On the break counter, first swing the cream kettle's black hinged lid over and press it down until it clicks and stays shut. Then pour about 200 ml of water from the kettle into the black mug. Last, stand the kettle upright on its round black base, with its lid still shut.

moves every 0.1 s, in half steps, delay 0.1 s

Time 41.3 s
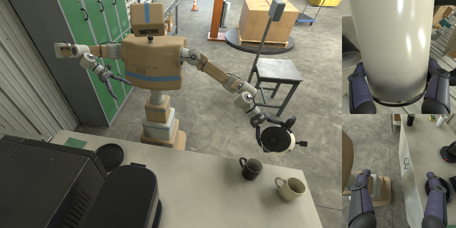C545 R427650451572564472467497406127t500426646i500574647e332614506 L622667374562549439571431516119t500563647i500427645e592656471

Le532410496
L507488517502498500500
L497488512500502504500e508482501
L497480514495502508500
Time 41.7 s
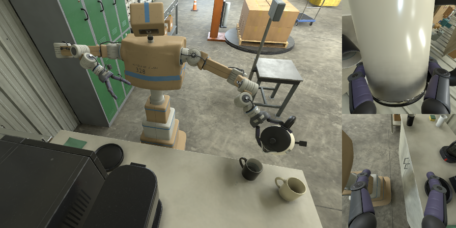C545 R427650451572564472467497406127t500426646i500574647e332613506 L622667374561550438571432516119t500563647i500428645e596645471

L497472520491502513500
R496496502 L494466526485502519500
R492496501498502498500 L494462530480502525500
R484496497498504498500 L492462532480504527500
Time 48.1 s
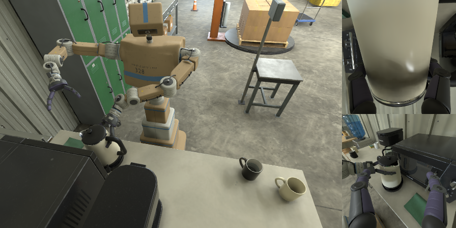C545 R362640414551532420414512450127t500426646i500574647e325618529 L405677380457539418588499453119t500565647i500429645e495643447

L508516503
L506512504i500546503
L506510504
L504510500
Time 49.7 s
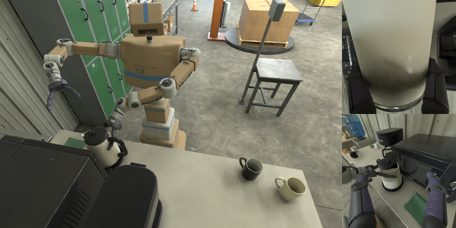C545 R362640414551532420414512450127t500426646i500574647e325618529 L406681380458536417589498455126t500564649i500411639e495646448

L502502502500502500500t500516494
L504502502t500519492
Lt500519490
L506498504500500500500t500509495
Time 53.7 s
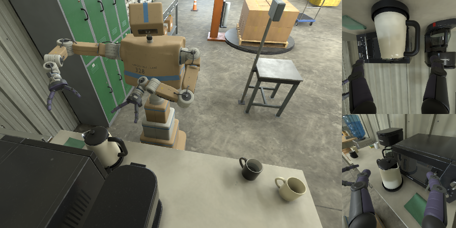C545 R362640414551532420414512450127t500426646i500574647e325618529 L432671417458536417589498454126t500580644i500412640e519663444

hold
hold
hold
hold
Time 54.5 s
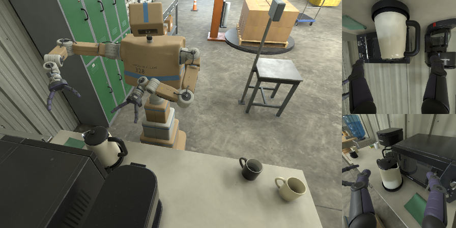C545 R362640414551532420414512450127t500426646i500574647e325618529 L432671417458536417589498454126t500580644i500412640e519662444

hold
hold
hold
hold
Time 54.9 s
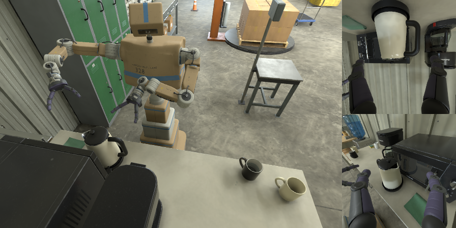C545 R362640414551532420414512450127t500426646i500574647e325618529 L432671417458536417589498454126t500580644i500412640e519662444

hold
hold
hold
hold
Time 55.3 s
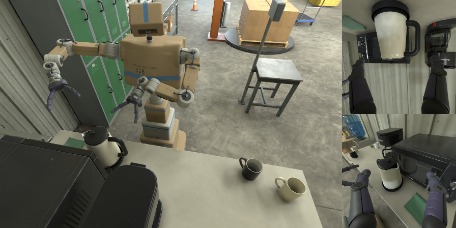C545 R362640414551532420414512450127t500426646i500574647e325618529 L432671417458536417589498454126t500580644i500412640e519662444

done
